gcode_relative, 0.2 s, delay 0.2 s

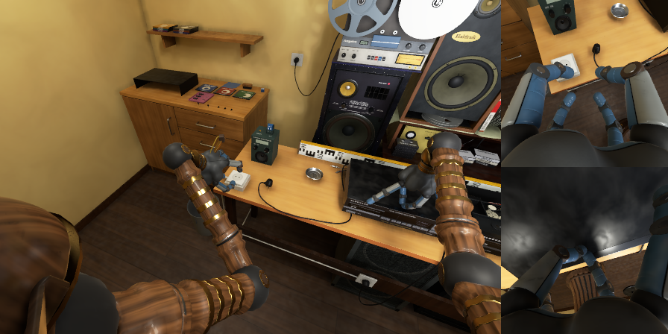R 885 -304 116, 0 0 -100, -91 -41 0, 0, tips 0 -7 179, 137 0 164, 0 9 178, -140 0 162. L 700 367 198, 66 -24 -71, 23 -84 50, 62, tips 0 41 179, 40 0 178, 0 -40 179, -41 0 179. Camera 114 33 813, 69 29 -66, 39 -92 0

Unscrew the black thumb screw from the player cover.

T1 G91 G1 X-0.3 Y-0.6 Z0.2 A-0.1 B0.0 C21.5 S0.0
T1 M100 (index) -3.3 0.0 2.1
T1 M100 (ring) 3.9 0.0 2.5
T2 G91 G1 X0.0 Y0.0 Z0.0 A0.0 B0.0 C0.0 S62.0
